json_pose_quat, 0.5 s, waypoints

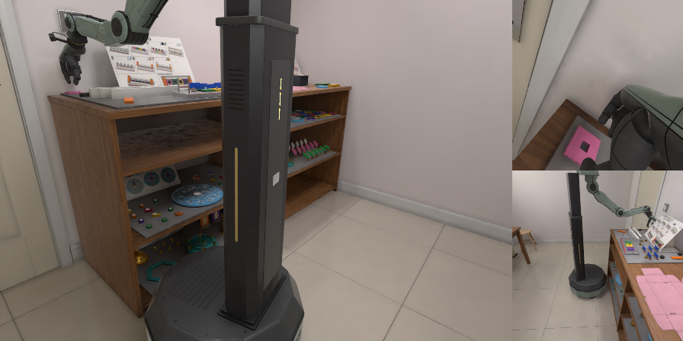R 859 -106 941, 0 0 -100, 97 -25 0, 41, tips 20 15 142, 20 98 144, 8 53 89, -13 48 79. Base. Camera -483 756 1045, 41 -84 -35, -89 -45 2
{"arm": {"position": [0.859, -0.106, 0.941], "rotation": [0.000, 0.792, 0.611, 0.000], "gripper": 0.041, "thumb": [0.020, 0.015, 0.142], "index": [0.020, 0.098, 0.144], "middle": [0.008, 0.053, 0.089], "ring": [-0.013, 0.048, 0.079]}, "base": [0.000, 0.000, 0.000]}

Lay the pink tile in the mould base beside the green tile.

{"arm": {"position": [0.857, -0.108, 0.902], "rotation": [0.000, 0.789, 0.614, 0.000], "thumb": [0.020, 0.014, 0.142]}}
